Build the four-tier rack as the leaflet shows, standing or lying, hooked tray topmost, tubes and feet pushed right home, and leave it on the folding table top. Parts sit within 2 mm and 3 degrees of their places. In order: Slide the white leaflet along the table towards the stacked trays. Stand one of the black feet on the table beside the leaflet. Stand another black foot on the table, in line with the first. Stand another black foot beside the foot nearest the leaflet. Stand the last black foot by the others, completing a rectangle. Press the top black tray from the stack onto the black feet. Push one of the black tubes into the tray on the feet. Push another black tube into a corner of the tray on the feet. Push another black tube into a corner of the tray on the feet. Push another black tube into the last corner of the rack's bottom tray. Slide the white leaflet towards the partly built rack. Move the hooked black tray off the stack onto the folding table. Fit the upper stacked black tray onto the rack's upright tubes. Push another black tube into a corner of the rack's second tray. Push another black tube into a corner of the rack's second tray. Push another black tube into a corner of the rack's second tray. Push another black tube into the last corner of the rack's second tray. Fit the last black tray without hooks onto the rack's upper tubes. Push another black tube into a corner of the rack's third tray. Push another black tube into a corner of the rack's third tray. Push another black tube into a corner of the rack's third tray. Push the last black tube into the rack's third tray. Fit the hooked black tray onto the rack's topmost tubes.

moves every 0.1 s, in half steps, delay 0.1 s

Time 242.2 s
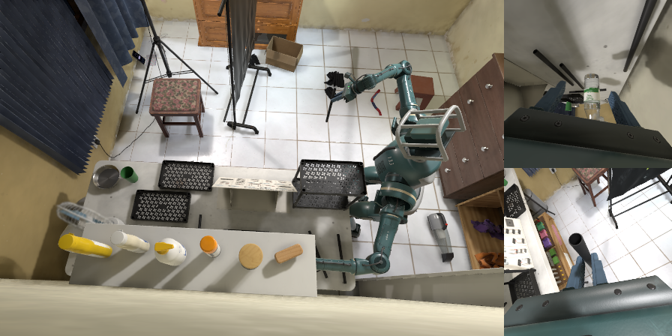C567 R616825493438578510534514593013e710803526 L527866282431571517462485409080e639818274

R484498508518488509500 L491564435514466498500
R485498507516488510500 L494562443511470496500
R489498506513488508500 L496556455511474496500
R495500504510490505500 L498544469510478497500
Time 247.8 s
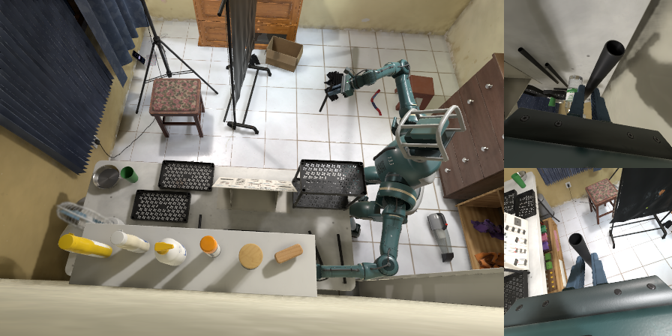C567 R609811495430570513519500598013e706800525 L534863274428568512473488404013e648816271

R488460502 L539420561490528508500
R487460500501498502500 L538420563488530508500
R487462500 L534422567488530508500
R488462502e486478490 L532424572488530508500
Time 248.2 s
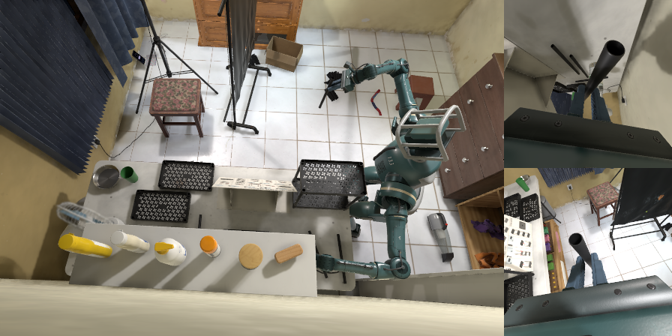C567 R606802496429569513518500598013e702797524 L543845287427565521454477414013e658814268

R488460502e486476488 L531426576486532509500
R488460502e484478489 L528428579486532509500
R486462502 L526430580488532508500
R488462502500498500500 L522432581488532508500
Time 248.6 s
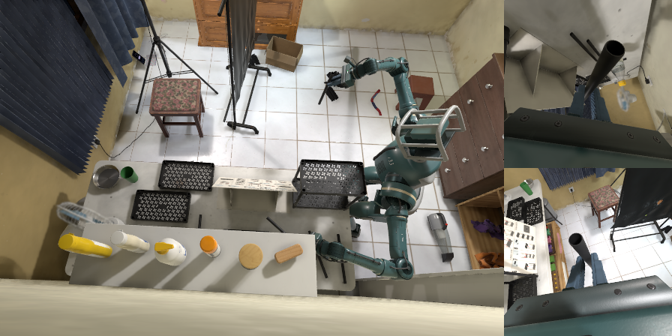C567 R603793496429569513518500598013e698792521 L550829303429563531438465430013e659814268

R487462500 L519436584486532509500
R488460502 L514438588486534509500
R488462502 L512442587486532509500
R487462500 L510446587486532509500
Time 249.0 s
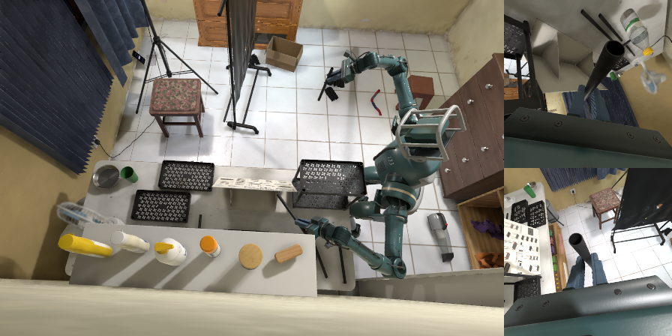C567 R601785496429569512517500599013e694788519 L555814322434562542426454451013e651814270

R488462502 L506452589486532509500
R488460502500498500500 L500456590486532509500
R487460500 L498460589487532511500
R487460500 L495466588487534511500
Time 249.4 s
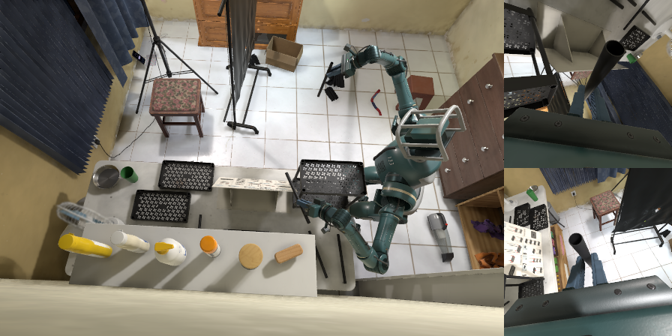C567 R598776497429570511516500599013e690784515 L556803341441563550420445476013e634815277

R488462502e489474478 L491470583486532509500e429488553
R488464502501498502500 L489478575488530508500
R490468501 L489484563488526508500
R492476501 L492492540492520507500
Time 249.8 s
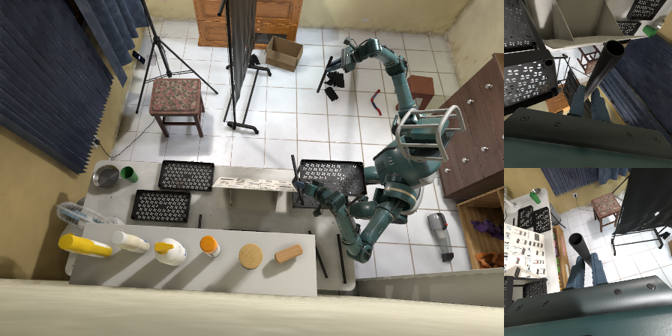C567 R595768497429569511515500599013e687779511 L555797359450565557422438502013e618813288

R494482500 L495496523496514506500
L499498509497508503500
hold
hold
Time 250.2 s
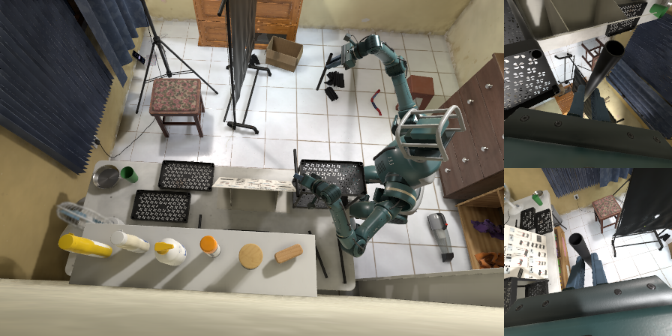C567 R594764497429569511515500599013e685777508 L554796366454566559425435514013e613812293

hold
B499498505
B499494512
B498490521
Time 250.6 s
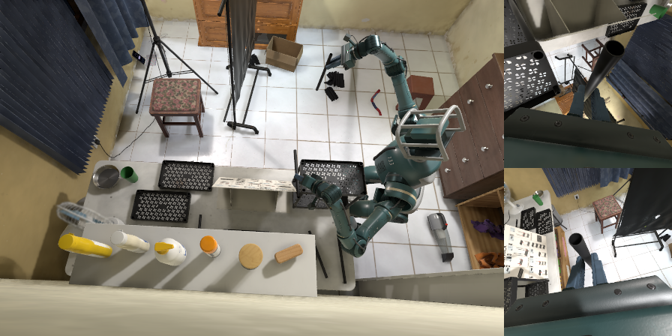C567 R593764497428569510514500599013e685777509 L554796364453566559425435513013e614812293

B497486530
B495482538
B495478545
B495475553
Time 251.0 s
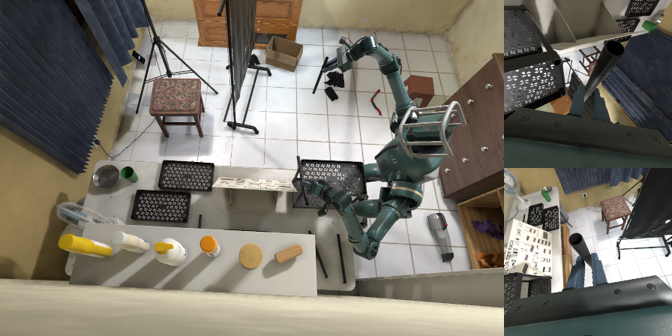C567 R587764491428569503504500600013e678777511 L562796355448566554424435506013e627812290

B494472559
B493470564
B493467569
B494465573
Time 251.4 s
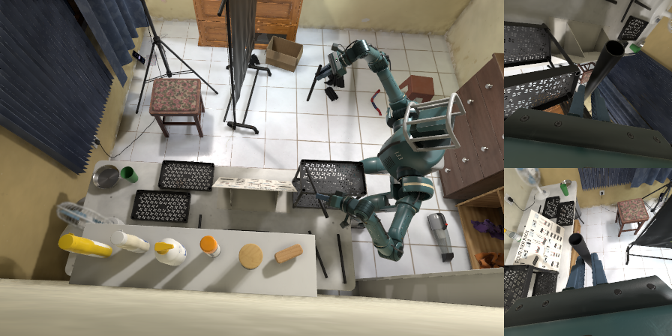C567 R578764478429569489485500599013e664777515 L579796340438566543424435492013e653812288

B494463577
B493462580
B492462580
B493463580
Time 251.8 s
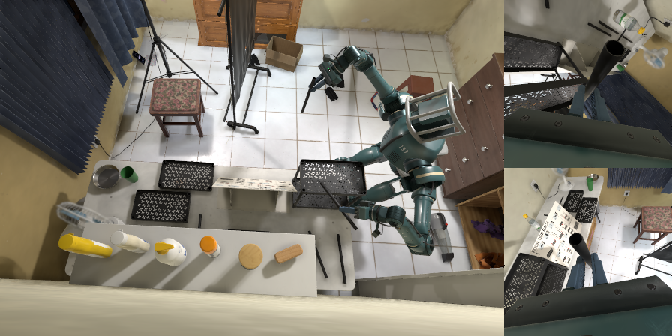C567 R570764460433569473462500593013e645777516 L603796326430566527429435474013e687812293

B493463579
B493463579
B493464575
B493465573
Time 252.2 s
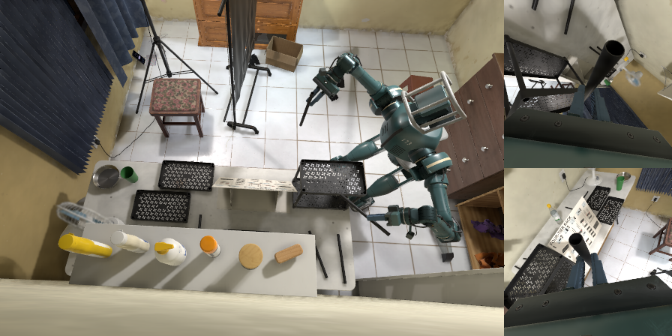C567 R567764440442569457441500581013e626777513 L631796318425566509437435457013e721812306

B494468568
B494471563
B494473557
B495476550
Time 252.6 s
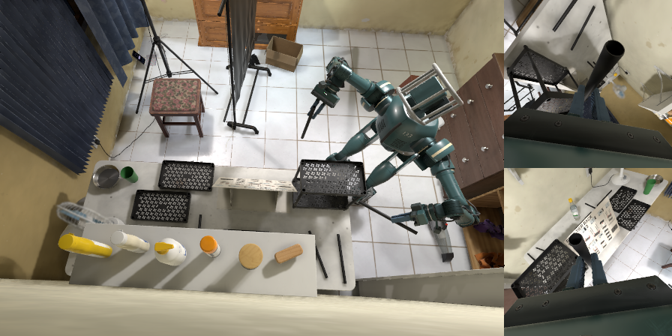C567 R567764423452569446426500567013e610777506 L655796317425566494447435445013e746812324

B496479543
B496483536
B497487528
B498491519
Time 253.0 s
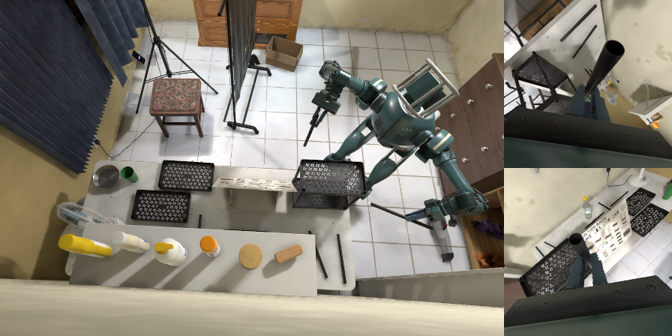C567 R569764413459569441418500557013e600777500 L670796318427566484454435439013e760812339

B499495510
B499498504
B500498504
B501494507
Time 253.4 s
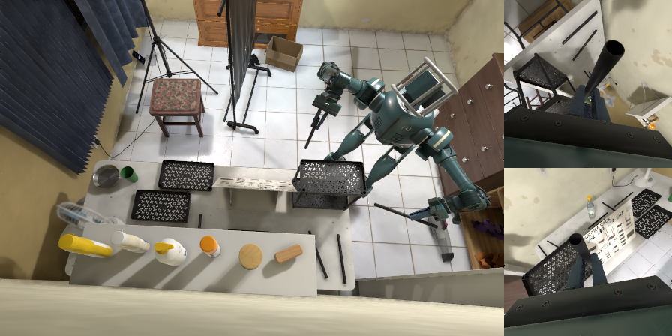C567 R570764410461569439416500555013e598777498 L673796319427566482456435438013e764812343

B501490512
B502486517
B502483521
B503480525
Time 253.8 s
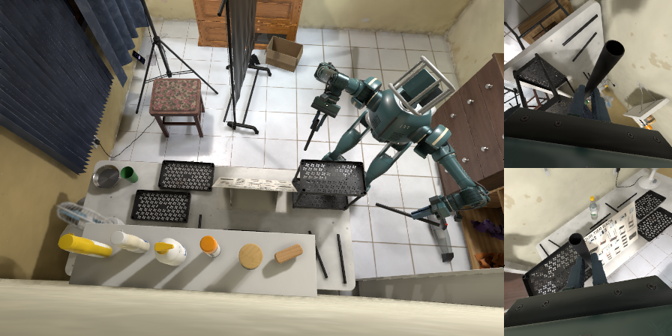C567 R569764407463569438414500551013e594777496 L676796321428566479459435436013e765812348

B503477528
B503474531
B504472535
B505470538
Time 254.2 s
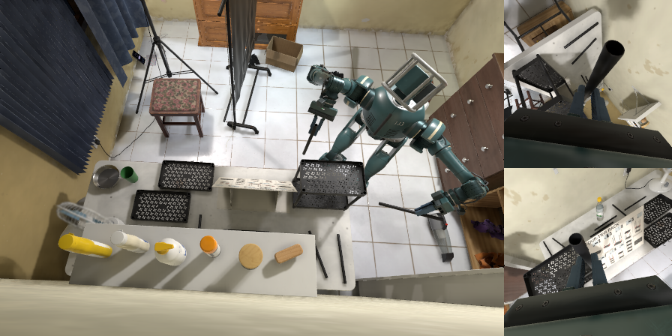C567 R567764402469569435410500543013e584777493 L681796325430566473465435433013e767812359

B505468540
B505466542
B505465544
B506463545
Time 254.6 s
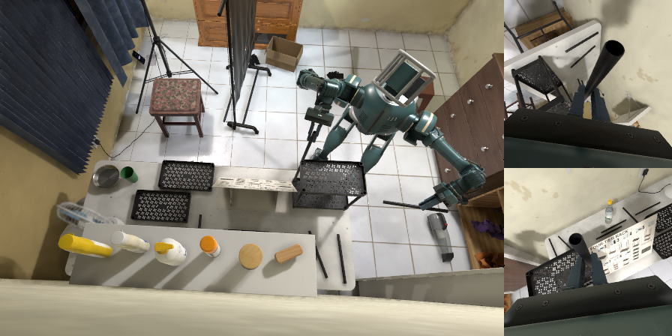C567 R564764393477569431405500531013e571777486 L688796331434566464474435429013e769812375

B506463546
B506462547
B506462548
B506462547
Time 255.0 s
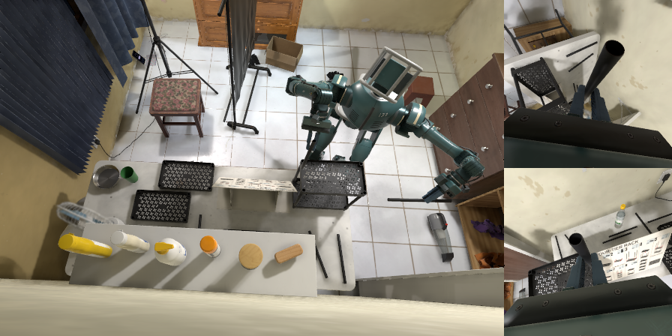C567 R563764382487569429402500517013e556777475 L694796339440566455484435426013e768812394

B506462546
B506463545
B506464545
B505466543
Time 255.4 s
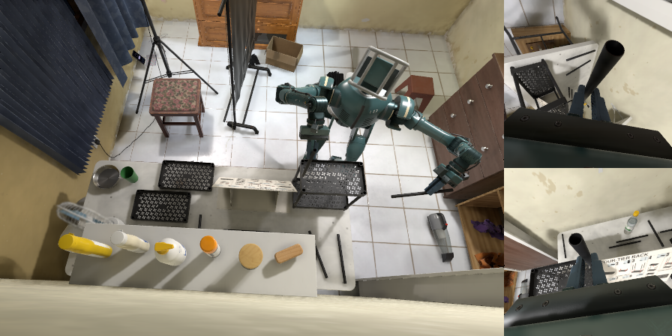C567 R563764372498569428400500503013e543777463 L699796348447566447495435424013e764812413

B504468540
B504470537
B504473534
B504475532
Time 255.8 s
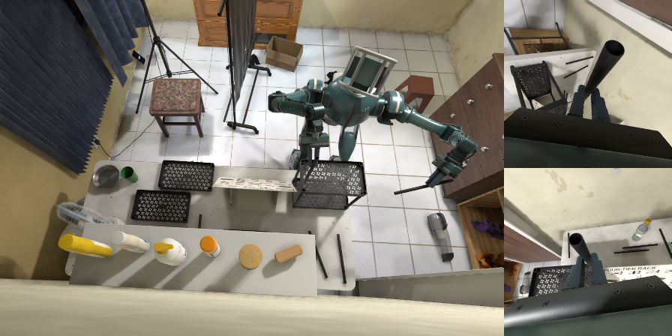C567 R565764364506569428400500491013e533777451 L702795356454566441504435424013e759812430

B503477528
B503480524
B502483520
B502487517
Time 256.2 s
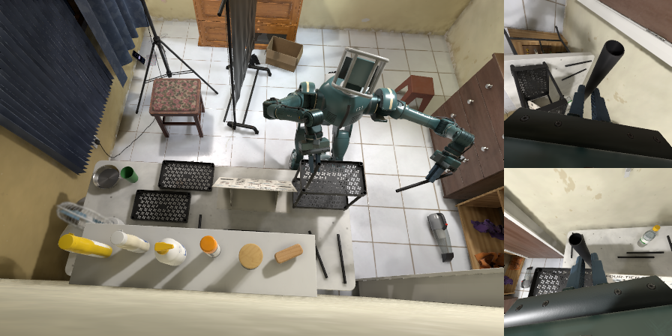C567 R566764358512569429401500483013e527777442 L704795362459566437510435425013e754812440

B501490513
B501494508
hold
hold
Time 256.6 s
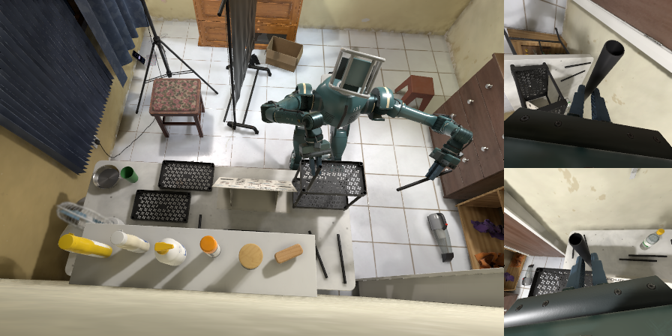C567 R567764356515569429402500480013e525777437 L704795364461566436513435425013e752812445

hold
hold
hold
R500498500 L494498500498506492500
R498496501 L487494498493514485500
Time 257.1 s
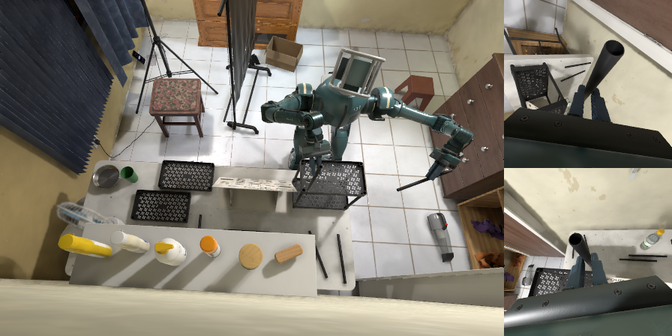C567 R567764356515569429402500480013e525777437 L704796364461566436513435425013e752812445

R496494501 L475490495491518480500
R496494501 L467486496490520476500
R497496503 L460482494489522474500
R497496503 L456480495489524474500
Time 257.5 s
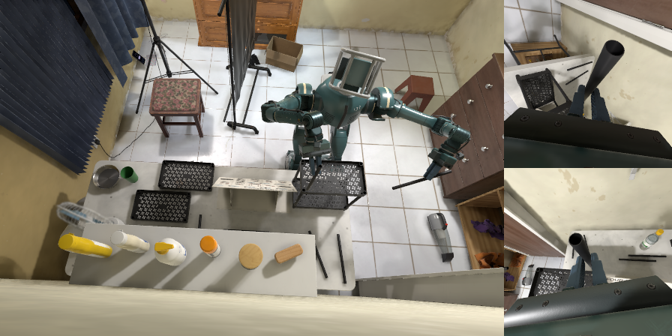C567 R566763356515569429402500480013e525776438 L699793363463568437493430429013e749810441

R496500501 L456480493489524474500
R496504501 L456480493489522474500
R498506501 L453480492489522474500
R498506501 L451480493490522476500
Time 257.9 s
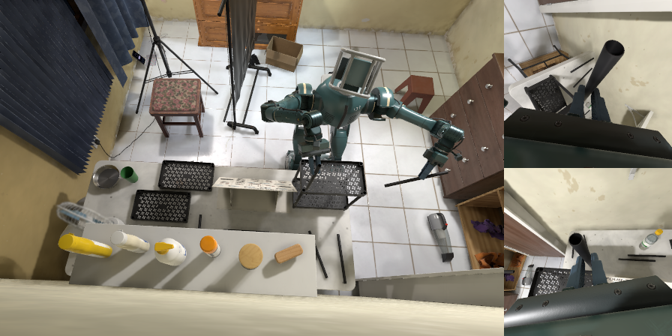C567 R566763356515569429402500480013e525776438 L690789362465570437467428438013e743806433

R498506501 L453480492488522477500
R498506501 L453480492487522475500
R498506501 L451478493489524474500
R498508501 L449480493489524474500
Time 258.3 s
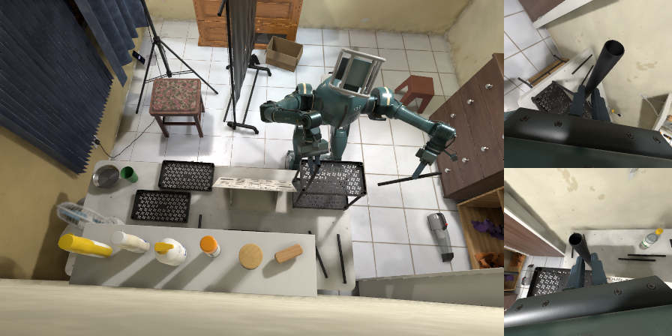C567 R565764357515569429402500480013e524777438 L679785360468571437444432452013e736801426

R500508500 L451480493489522474500
R500506500 L451480493490522476500e465468484
R500506500 L451480493487522475500
R500508500 L451480493487522475500
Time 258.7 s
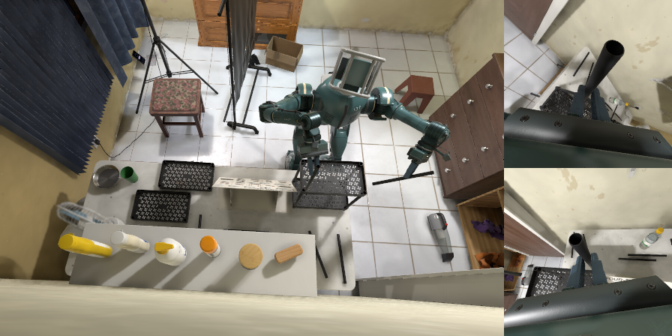C567 R565766357515569429402500480013e523778438 L668780359471572437424443469013e727795422

R500508500 L451482493489524474500
R498508501500502500500 L453484492489524474500
R498506501 L453486492490522476500
R500506500 L453486492490522476500
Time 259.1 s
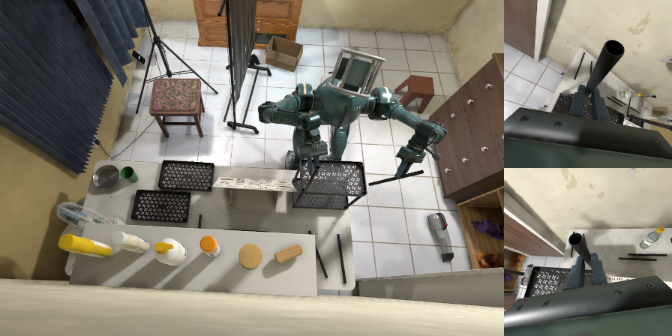C567 R565767357514569429402500480013e522779438 L658776357474572435410457488013e719789418

R500506500 L453488492487522475500
R500506500 L454490494487522475500
R500506500 L458492493489522474500
R500508500 L460496492490522476500
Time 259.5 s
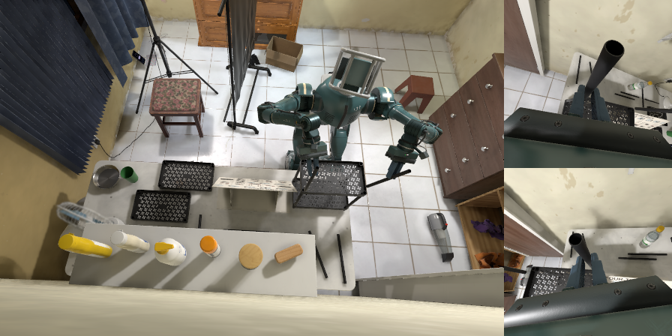C567 R565769357514569429402500481013e521780438 L647774356477571433403476507013e710785416

R500506500 L465504495491522478500
R500506500 L473508496491518480500
L482512497493514485500
R500502500 L489514497494510489500
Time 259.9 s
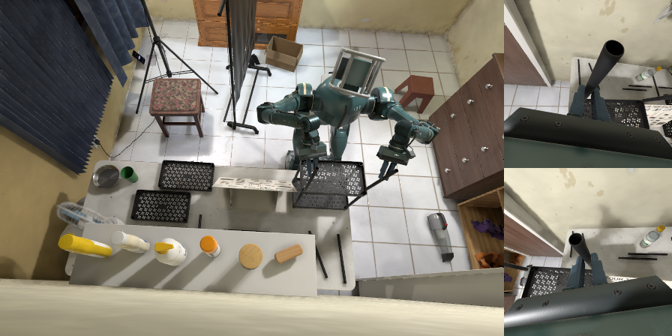C567 R565770357514569429402500480013e520781438 L640774354479570432403494524013e704783415

L497512499
L500506500499502498500
hold
hold
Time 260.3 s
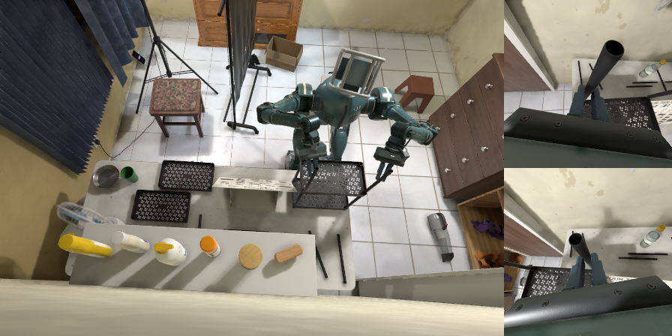C567 R565770357514569429402500480013e520781438 L638776354479569431404500528013e704784414

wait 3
R501502502 L500502500
R498504507 L499506498
R497504509 L499510496
R497504509 L499510496
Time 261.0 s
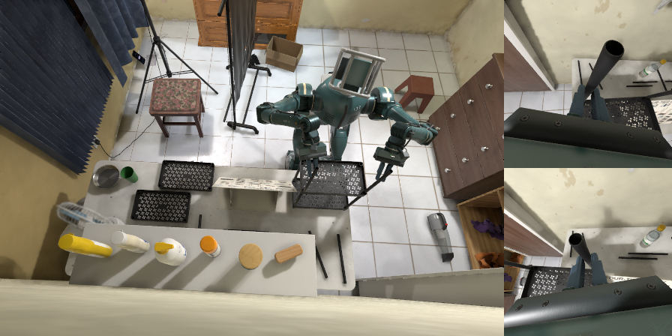C567 R565771357514569429402500480013e519781439 L638777354479569431404500529013e704784414

R499504504 L499510498
R500506500 L500510500
R500508500 L501510502
R500510500 L500510500
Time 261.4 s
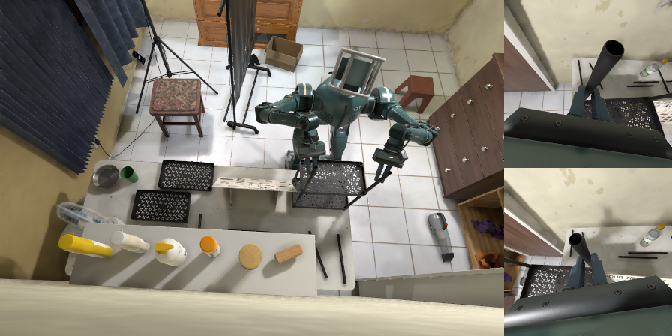C567 R565772359514569429402500480013e518782439 L638779353479569431404500528013e705786414

R500510500 L500510500e505500503
R500510500 L500510500
R500510500 L500510500
R500510500 L500510500
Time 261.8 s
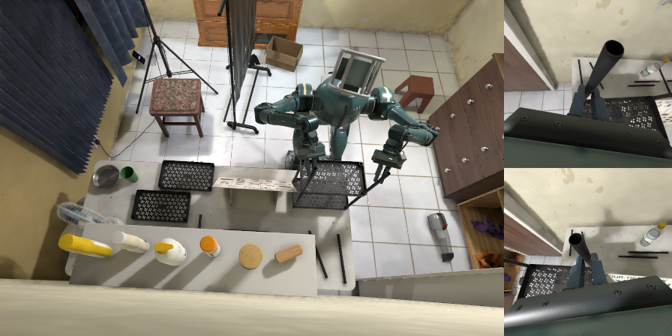C567 R565774359514569429402500480013e517783440 L638781353479569431404500528013e706786414

R500510500 L500510500
R500508500 L500510500
R500506500 L500508500
R500504500
